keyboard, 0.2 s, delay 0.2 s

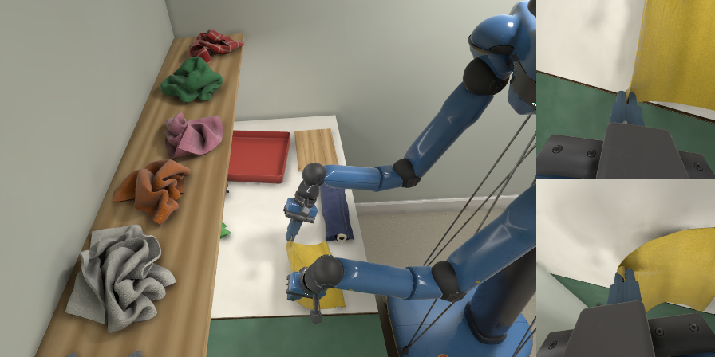R -8 1005 805, -38 84 -38, 91 41 -1, 2. L -11 1004 591, -40 88 26, 91 41 -1, 2. Base. Camera 1855, -5 68 73, 100 8 0

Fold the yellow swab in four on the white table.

R> a17 f10 w1 l2 x2 L> a18 f9 k1 l2 x2
